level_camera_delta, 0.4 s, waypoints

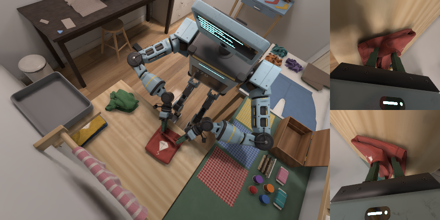R 118 907 345, -3 66 -75, 41 69 60, 36. L 213 909 272, -68 66 -32, -39 -69 -61, 36. Base. Camera 1709, 12 87 47, 99 -14 0

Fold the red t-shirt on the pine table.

R515490533509500494500 L523490524508500494500
